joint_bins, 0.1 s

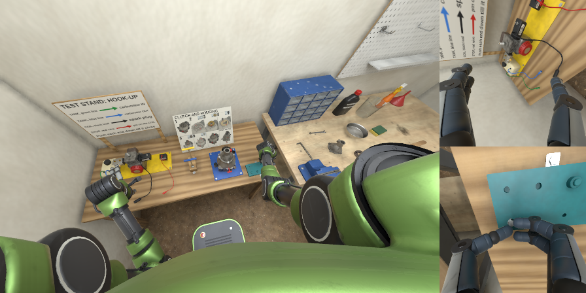R joints 21 17 51 -44 -60 -91, 499 -449 847, 0 0 -100, -1 100 0, 0, tips 0 -9 129, 12 9 131, -12 8 130. L joints 26 -15 135 0 -109 0, 424 384 1148, 69 33 -65, -58 -28 -76, 126, tips 0 75 145, 12 -74 147, -12 -74 147. Torso joints 842. Base. Head -12 58. Camera 100 -15 1834, 52 -11 -85, -21 -98 0

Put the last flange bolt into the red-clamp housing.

128 127 130 129 127 127 0 128 128 128 128 128 128 128 128 128 128 128 128 128 128 128 255 128 128 128 128 128 128 128 128 128 128 128 128 128 128 128
